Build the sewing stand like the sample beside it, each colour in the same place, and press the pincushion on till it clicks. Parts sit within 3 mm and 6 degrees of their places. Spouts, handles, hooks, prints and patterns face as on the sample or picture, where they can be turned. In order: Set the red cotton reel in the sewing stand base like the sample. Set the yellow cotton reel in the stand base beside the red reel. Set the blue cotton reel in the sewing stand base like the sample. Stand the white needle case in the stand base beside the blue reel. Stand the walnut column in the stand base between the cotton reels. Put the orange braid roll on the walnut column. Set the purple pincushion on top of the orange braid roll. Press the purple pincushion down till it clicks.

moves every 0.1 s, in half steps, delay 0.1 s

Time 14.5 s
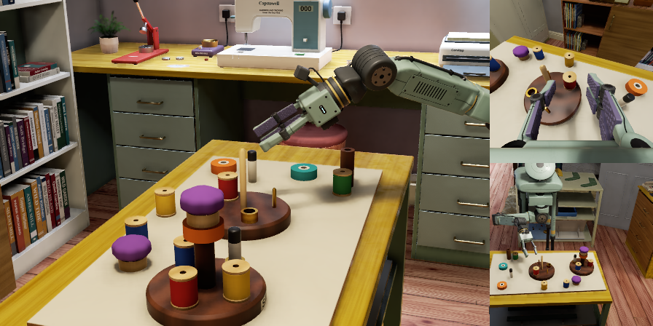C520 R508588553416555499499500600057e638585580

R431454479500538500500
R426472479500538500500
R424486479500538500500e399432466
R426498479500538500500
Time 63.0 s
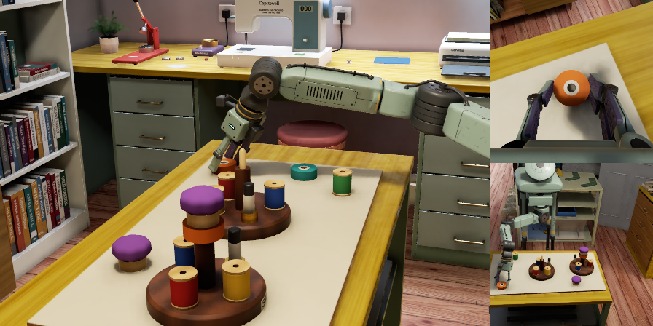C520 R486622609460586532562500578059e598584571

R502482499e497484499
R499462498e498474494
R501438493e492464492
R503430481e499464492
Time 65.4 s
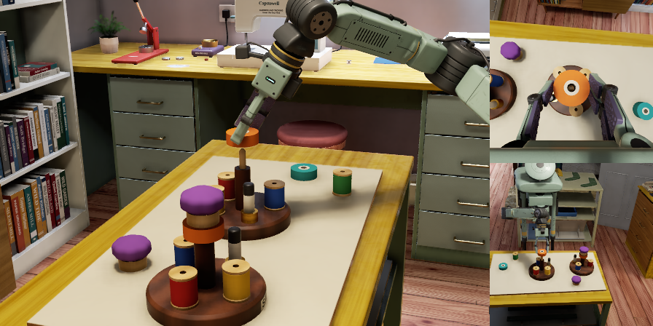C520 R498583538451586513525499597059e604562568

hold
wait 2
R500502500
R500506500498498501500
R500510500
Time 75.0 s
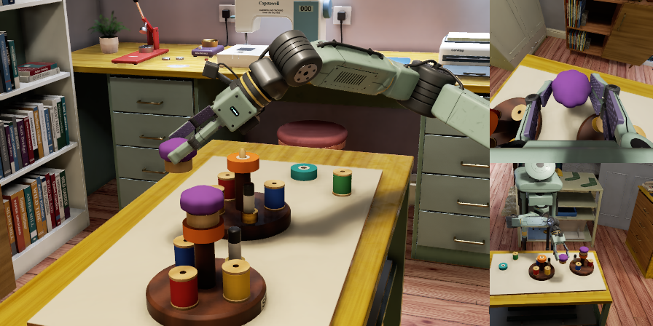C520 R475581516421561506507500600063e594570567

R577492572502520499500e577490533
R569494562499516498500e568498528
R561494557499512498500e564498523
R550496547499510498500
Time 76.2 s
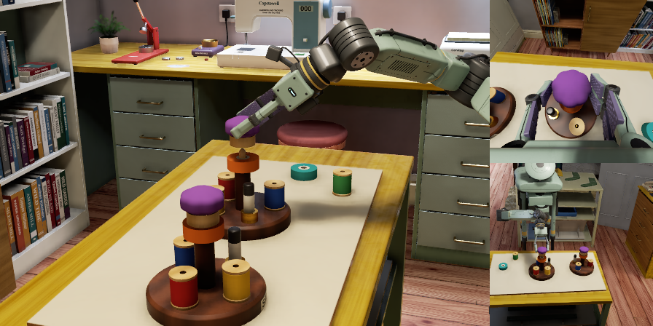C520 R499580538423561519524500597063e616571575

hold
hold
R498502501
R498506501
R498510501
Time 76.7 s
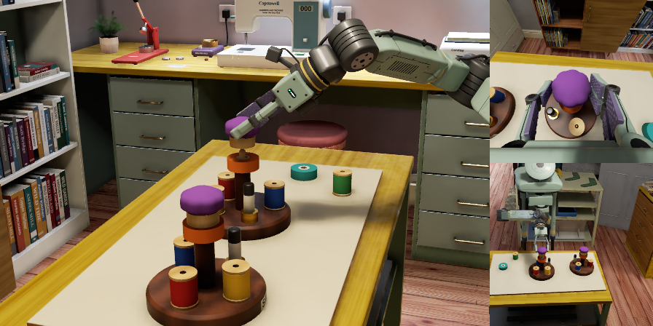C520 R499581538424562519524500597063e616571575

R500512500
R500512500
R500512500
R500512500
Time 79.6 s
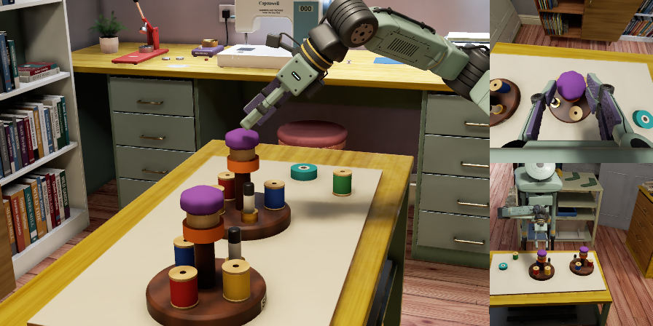C520 R503576537436576516524500597043e611564571

R488504503492502464500e448466468
R488504503492502464470e445472467
R490504502492500464500e444480465
R491502504493500468500e447484466
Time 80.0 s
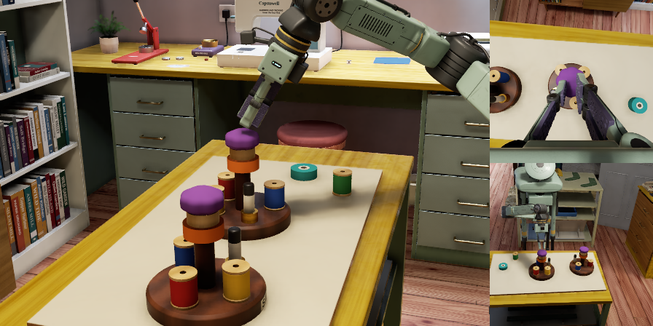C520 R501576537458590511525500597007e600558565

R490502502493500473500e452488468
R492502501495500478500
R494504500496500484500
R494504502497500488500
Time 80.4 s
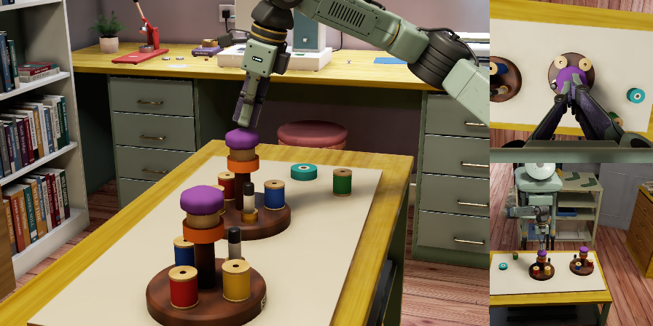C520 R499577538476597506524500597000e591556559

R496506502500500494500
R498506501501500497500
hold
hold
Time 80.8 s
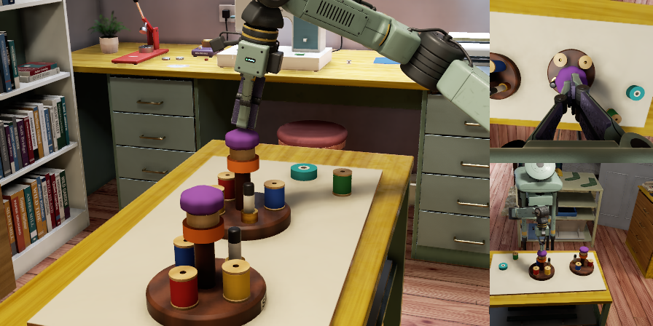C520 R498578538480598505524500597000e589556558

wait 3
R498502501
hold
R500502500
hold
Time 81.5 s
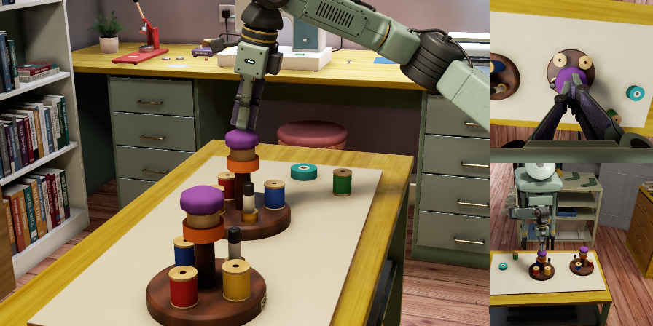C520 R498578538480598505524499597000e589556558

hold
hold
R500504500
R500510500
R500512500
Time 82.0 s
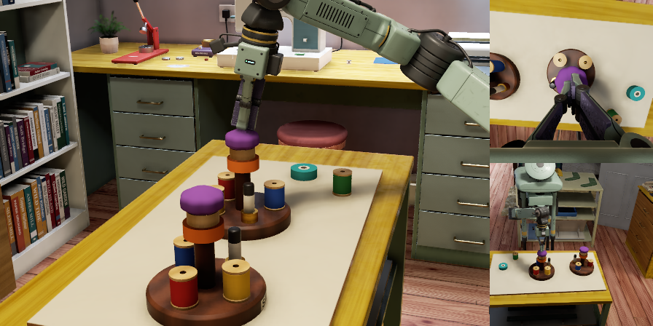C520 R498579538480598505524500597000e589557558

R498516501
R498518501499500498500
R498524501
R498528501
R498532501
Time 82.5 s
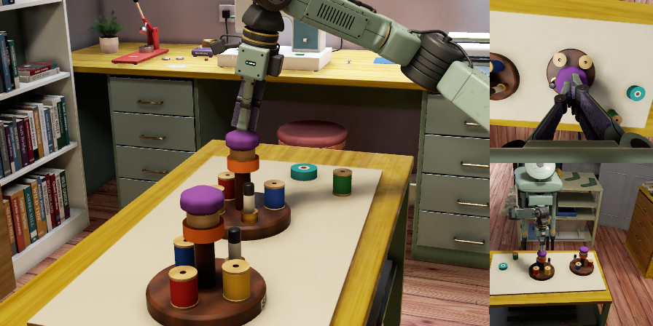C520 R498579538480598506524499597000e589557558

R498538501
R498542501
R498548501
R496504502500500500500
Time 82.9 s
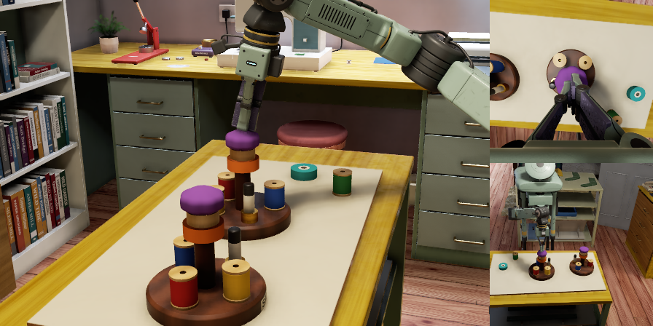C520 R498579538479597506524499597000e589557559

R496502502498500496500
hold
hold
hold
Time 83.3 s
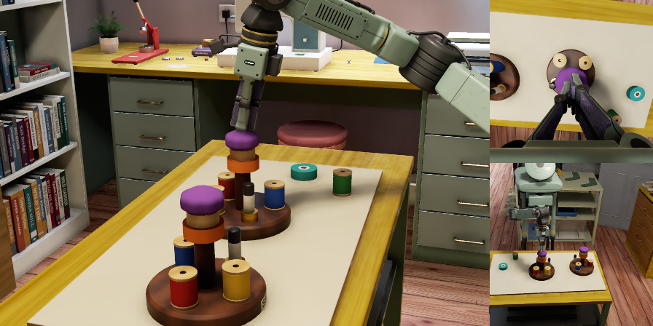C520 R498579538480598506524499597000e589558558

hold
R500498500
R500482500
R499460498
R501444497e493468477
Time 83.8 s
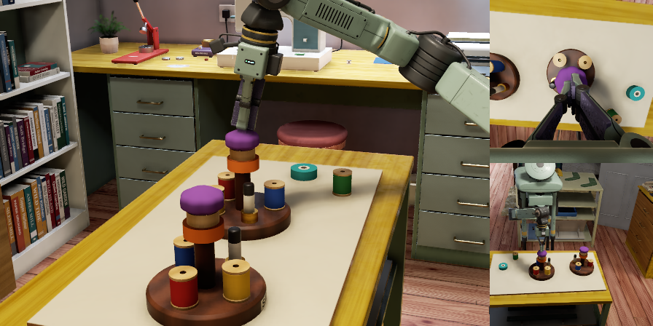C520 R498577538480598505524500597000e588556557

R504436498500500500530e496462476
R510436498500500506500e510466487
R520434496504500514540
R536442492507500521540
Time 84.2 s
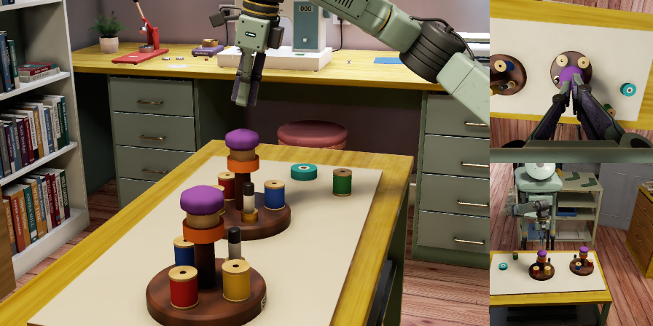C520 R499563537477597506524500597010e590549554

R546448490507500527540
R551458487506500530540
R556466488507500532540e582500542
R551478487508500529540e578506537
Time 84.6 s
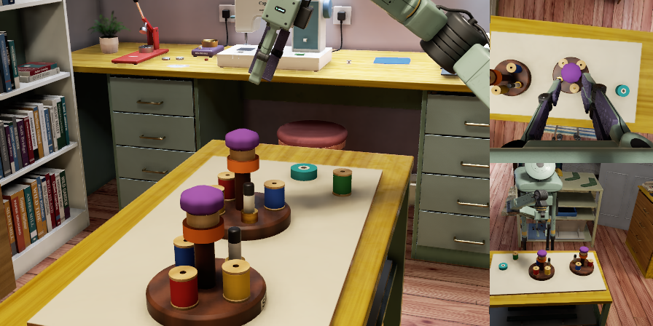C520 R509553535459590511524500597045e605548562

R546484490507500527540e568512533
R531492491505500522540e547514526
R521496493502500516540e534512519
R509498496501498508540
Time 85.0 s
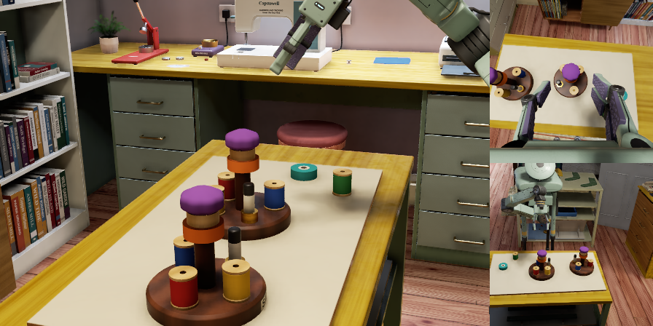C520 R517550533442580515525499597081e616550567

R503500501501500502535
R500502500499500498500
hold
R500500500
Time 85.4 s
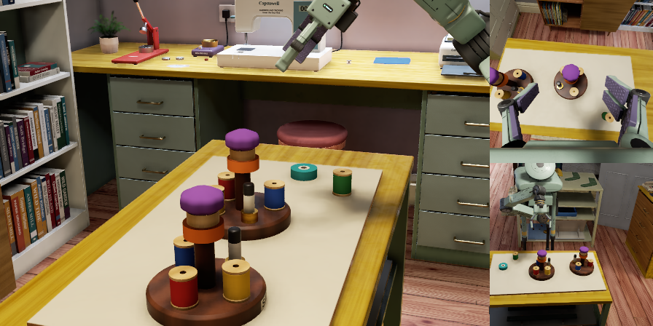C520 R518550533441579515524500597116e617550567

hold
hold
hold
hold
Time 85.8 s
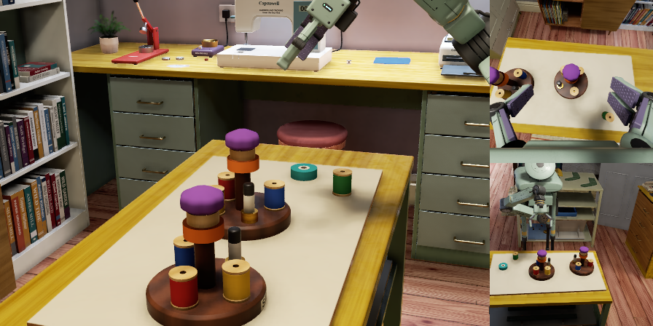C520 R518550533441579515524500597120e617550567

hold
hold
hold
hold
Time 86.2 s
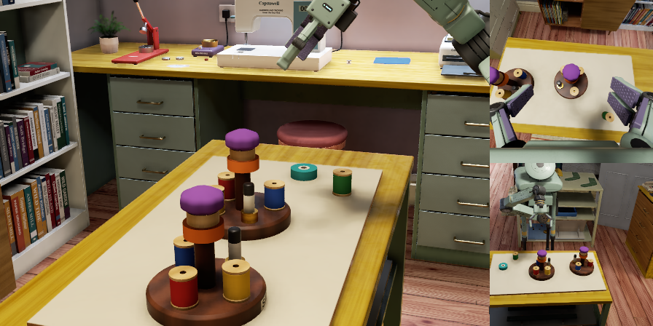C520 R518550533441579515524500597120e617550567

hold
hold
hold
hold
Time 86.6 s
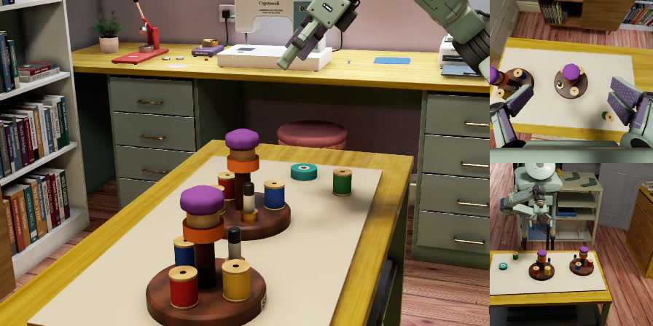C520 R518550533441579515524500597120e617550567

done
